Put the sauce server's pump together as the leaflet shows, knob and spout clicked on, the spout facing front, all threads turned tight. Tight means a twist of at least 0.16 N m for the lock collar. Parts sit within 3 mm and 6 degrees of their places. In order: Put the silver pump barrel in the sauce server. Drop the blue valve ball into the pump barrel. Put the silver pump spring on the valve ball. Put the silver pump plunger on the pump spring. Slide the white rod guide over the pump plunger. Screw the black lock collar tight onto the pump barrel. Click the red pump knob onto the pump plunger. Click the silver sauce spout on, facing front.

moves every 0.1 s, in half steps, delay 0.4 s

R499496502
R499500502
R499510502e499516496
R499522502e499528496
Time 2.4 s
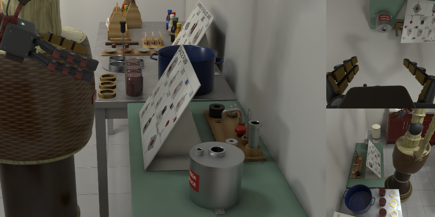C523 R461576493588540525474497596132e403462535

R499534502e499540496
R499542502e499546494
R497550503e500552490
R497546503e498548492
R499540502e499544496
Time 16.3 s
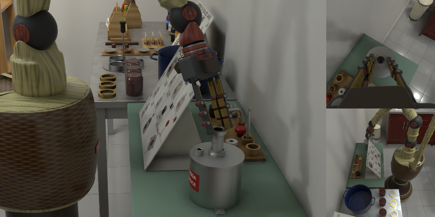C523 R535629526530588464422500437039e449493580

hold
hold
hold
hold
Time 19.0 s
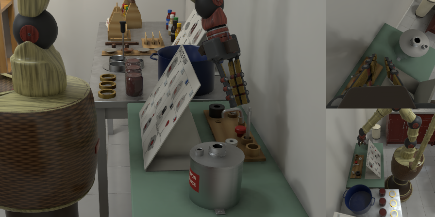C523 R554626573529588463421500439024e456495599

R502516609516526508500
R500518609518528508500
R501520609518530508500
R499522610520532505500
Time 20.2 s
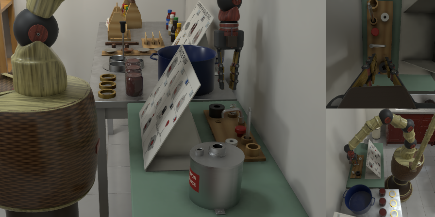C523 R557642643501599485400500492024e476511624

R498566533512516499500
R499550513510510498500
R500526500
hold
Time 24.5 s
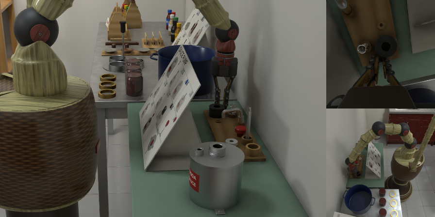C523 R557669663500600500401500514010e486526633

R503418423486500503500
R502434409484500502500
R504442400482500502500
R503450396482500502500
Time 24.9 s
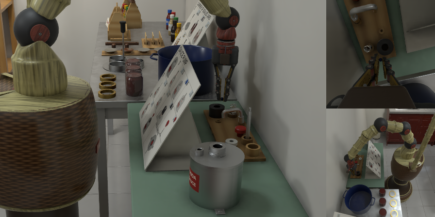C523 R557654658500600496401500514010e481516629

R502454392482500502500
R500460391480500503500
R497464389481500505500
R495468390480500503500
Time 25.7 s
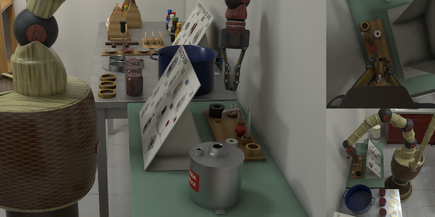C523 R558633617496596473401500514010e475506615

R486480388485470500500
R483484389487468499500
R480486387492466500500
R476488388494464500500
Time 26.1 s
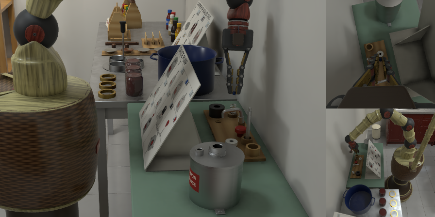C523 R556629594498593462400500506010e471502607

R474490389498464499500
R471494392498464499500
R469498392500464500500
R463502394500466500500
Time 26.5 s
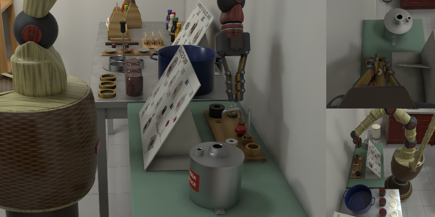C523 R553626571508590456402500482010e464497599

R460506397500468500500
R455510404498472500500
R453512413498476500500
R461514434498482499500
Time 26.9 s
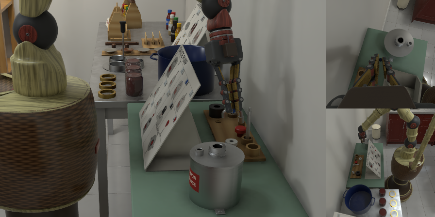C523 R547626549519590460409500458010e455493589

R470514456500488498500
R483508482
R493500496
R499496502
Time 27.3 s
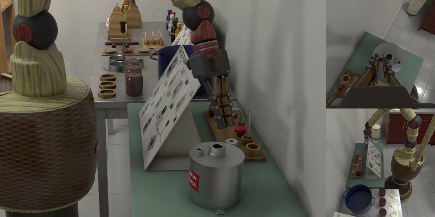C523 R538628529527589464419500441010e450492581

R499496502498500500500
hold
hold
hold
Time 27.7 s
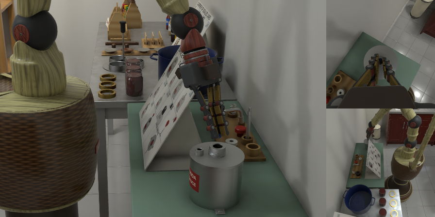C523 R535630525529589465422501438010e450492579

hold
R499498502
hold
hold
hold
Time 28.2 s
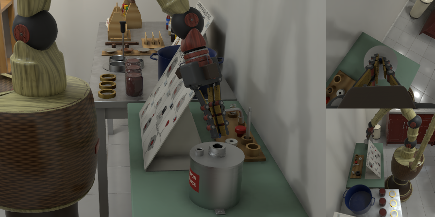C523 R535630525528589464422500438010e450492579

R497508503
R497518503500500500514
R497516503
hold
R500496500
hold
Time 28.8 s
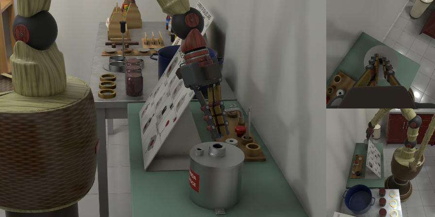C523 R535632526528589465422500438010e451494579

R498496500
hold
hold
hold
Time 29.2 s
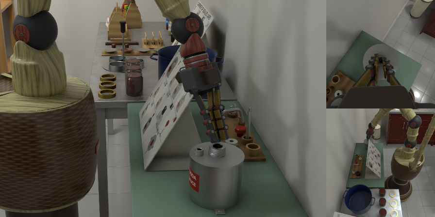C523 R535633526528589465422500438015e451494579

hold
hold
hold
hold
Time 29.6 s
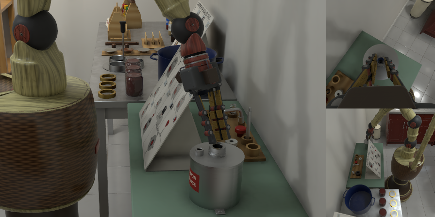C523 R535633526528589465422500438024e451494579

hold
hold
hold
hold
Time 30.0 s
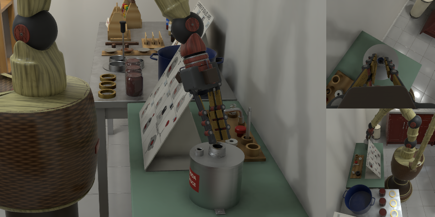C523 R535633526528589465422500438024e451494579

R504482516500500500508
R511466534500498500500
R523456560500496500500
R535460582500492500500
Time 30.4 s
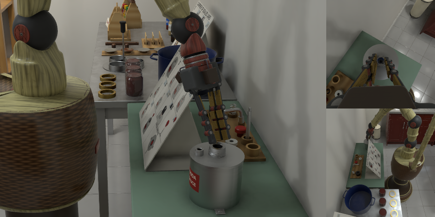C523 R535633526528589465422500438024e451494579

R543466597502492500500
R542474603502492501500
R541482605502490501500
R539488606502488501500
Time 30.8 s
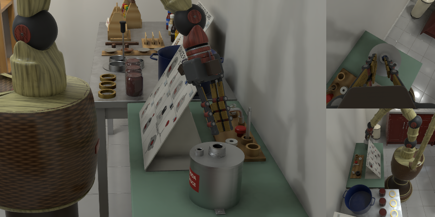C523 R539627534529589465423500436025e449491584

R535494607502488501500
R531500608502490500500
R529506608502490500500
R527510609502488501500
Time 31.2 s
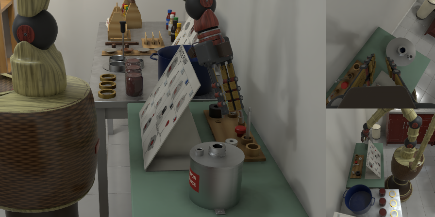C523 R548623556531589467427500431032e450490592

R527514607502486501500
R523518608502488501500
R518524607502488501500
R516526605504488499500
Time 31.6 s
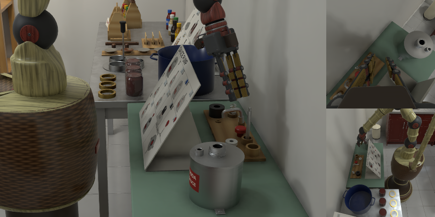C523 R555623578532590470432500426032e454492600

R514532604504488499500
R511534602502488501500
R507538603502488501500
R505542602502488500500
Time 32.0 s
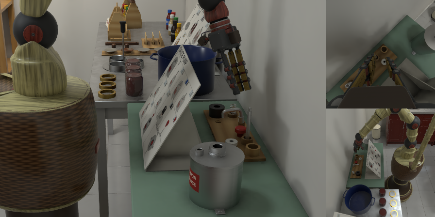C523 R560628601533590473439499421032e460496608

R502546598502490500500
R499550595502490500500
R496554590504492499500
R492554582504492499500
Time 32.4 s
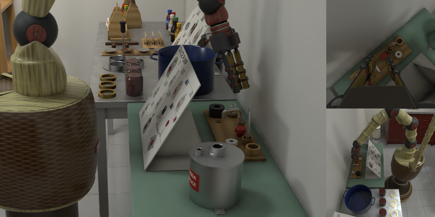C523 R563636623535591477445499416032e466502618

R491546562502494500500
R491536539
R496518516502498500500
hold
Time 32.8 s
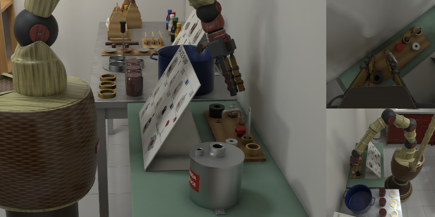C523 R563647643536591479451500413032e471511629

R497496497
hold
R498500499
R504514499
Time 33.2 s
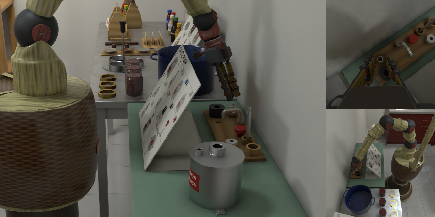C523 R563654651536591480453500412032e472514632

R508532498
R507540496
R505532495
R501516496
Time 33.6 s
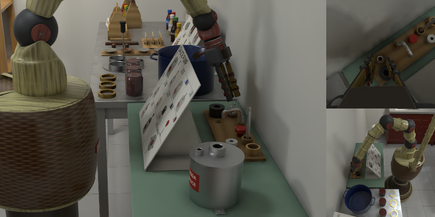C523 R563654651536591481453500412032e473515632

hold
hold
R498494499500498500483
hold
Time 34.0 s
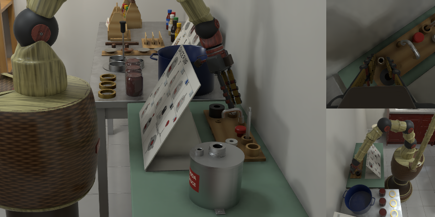C523 R564662651536591481453500412032e477520633

hold
hold
hold
hold
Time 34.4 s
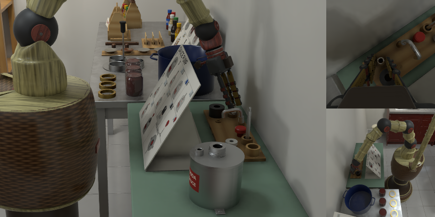C523 R564662651536591481454500411032e477520633

hold
hold
hold
hold
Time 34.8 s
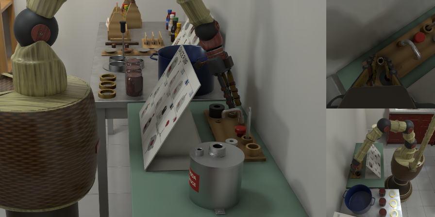C523 R564662651536591481454500411021e477520633

hold
hold
R497496497
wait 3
R498476499
R499452496500502500500
R500426490500504500500
R498416476500508500500
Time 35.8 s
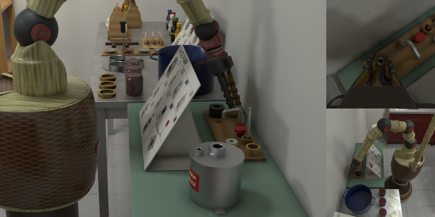C523 R564662650536591481454500411020e477520633

R500416452500512500500
R499424428500516502500
R498438408500518502500
R493450399500520500500
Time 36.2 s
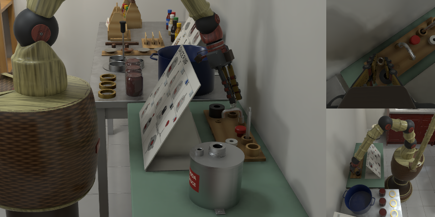C523 R564652649536591480452500412020e472512630

R489462391498520500500
R485468390498518500500
R483472391498516500500
R481476391498514500500
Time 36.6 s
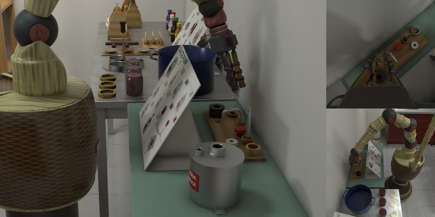C523 R564638634534591477442501418020e467504620

R479478390
R477478390498504500500
R473480391
R473480393
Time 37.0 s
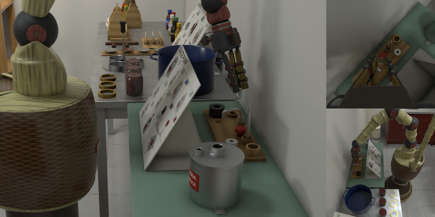C523 R562632611530591473433501426020e462499611

R473480391
R471482392
R469482392
R465484393500502500500
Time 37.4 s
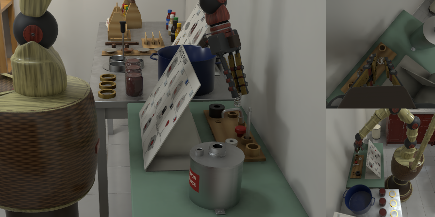C523 R557628589529591472431500428020e457495601

R465486393
R463488394
R461488394
R460490397
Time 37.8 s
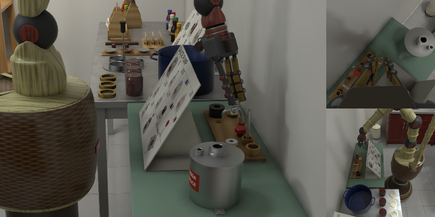C523 R551625566529591472431500428020e451492593

R461494401
R461500409
R469504427
R478508452
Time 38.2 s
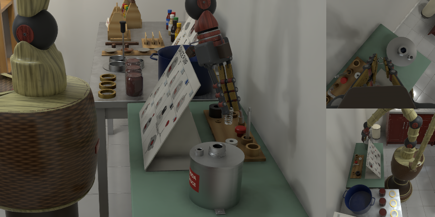C523 R543623544530591472431501428020e447490585

R488504478
R495500495
hold
hold
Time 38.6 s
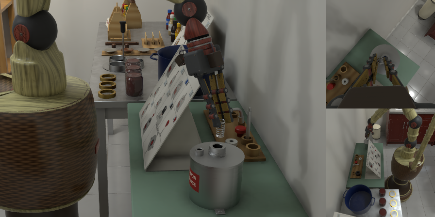C523 R536624527529592472430500428020e446490579

hold
hold
hold
R497498503
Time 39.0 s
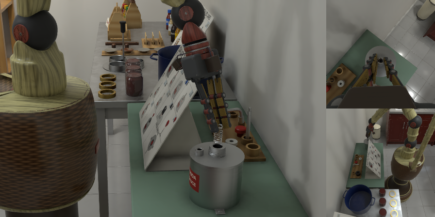C523 R535625525529591471430500428020e446490579

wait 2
R499496502
hold
R498498500500500498500
R498502500
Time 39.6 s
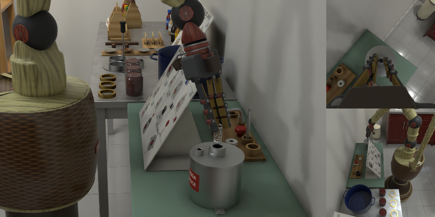C523 R535625525529591472430500428020e446490579

R498508500500500498500
R498512500
R498516500500500498500
R498518500
R498522500
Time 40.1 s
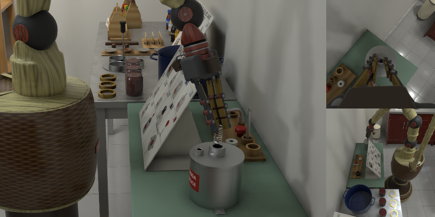C523 R535626525530591471430500428020e447491579

R498522500
R496516501500500500514
R496506501
hold
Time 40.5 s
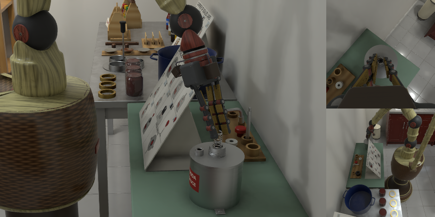C523 R535631525530591471430501428020e449493578

hold
hold
hold
hold
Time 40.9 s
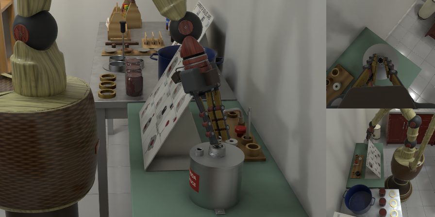C523 R535633525530591471430501428025e450494577

hold
R504486516500498500500
R515474533500494500500
R532474560500490500500
R543484582500486500491
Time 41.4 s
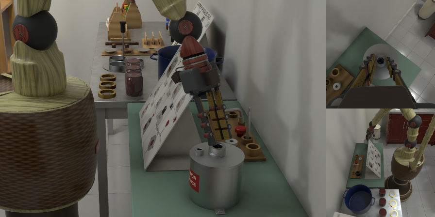C523 R535633525530591471430501428034e450494577

R553490596500482500500
R552492602500480500500
R549492605502476500500
R546492608502476500500
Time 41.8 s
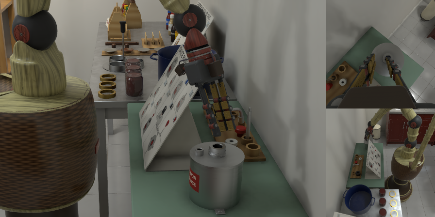C523 R541630536532591473435501424034e450493582

R542494609502474500500
R540496610502474500500
R538498610502476500500
R536502611502478501500
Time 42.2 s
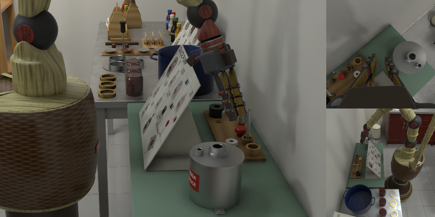C523 R552628558535591478448500415025e454493589

R531508608502478501500
R527514598502482500500
R520522571501486498500
R513526542502490500500
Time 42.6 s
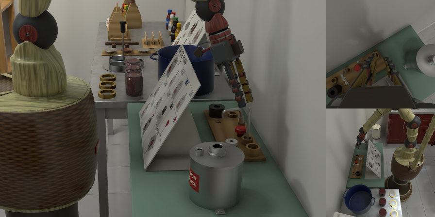C523 R561629581538591484463499407025e458494596

R506520517
hold
hold
hold
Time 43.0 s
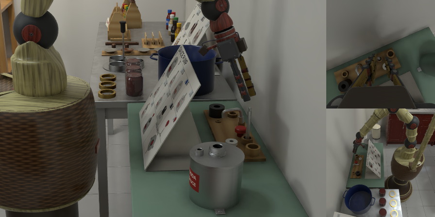C523 R566633597539591488472499404025e463497601

hold
hold
R499498496
hold
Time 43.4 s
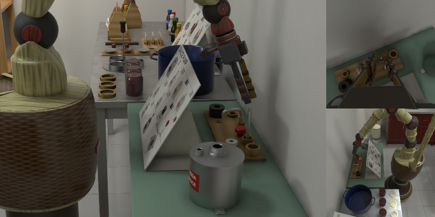C523 R566634598539592489473500404025e464498601

hold
R497496497
hold
hold
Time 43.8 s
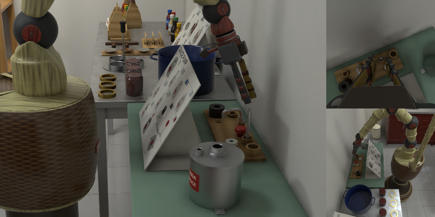C523 R566635597539592489473500404025e464498601

R501514496
R505532495
R507546494
R511546493
R509546494
R505546495
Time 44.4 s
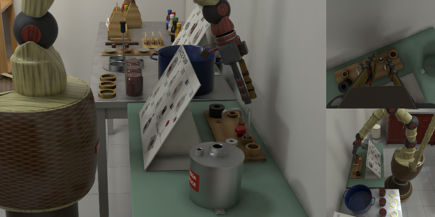C523 R567637597539592489473500404025e466500601

R505538497
R503530497
R503514497
hold
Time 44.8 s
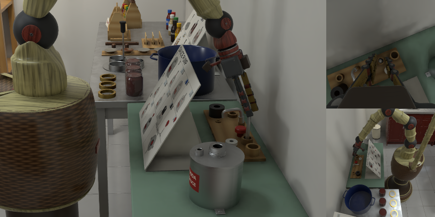C523 R569647596538592489473500404025e473506601

hold
R498496499500500498482
hold
hold
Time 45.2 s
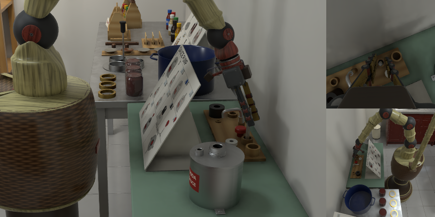C523 R570653596539592489473500404025e475510601

hold
hold
hold
hold
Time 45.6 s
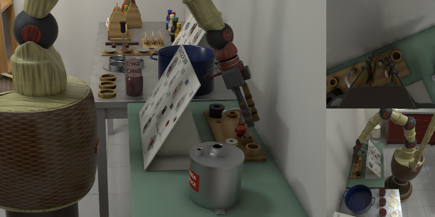C523 R570653596539591489473500404025e475510601

hold
hold
hold
hold
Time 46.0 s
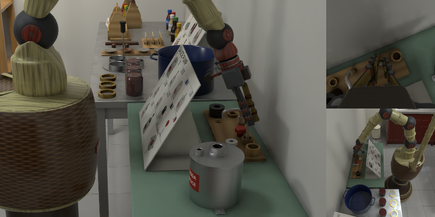C523 R570653596539591489473500404011e475510601

hold
R498476499
R497454497
R501436487500502500500
R500434473
R500432449502504500500
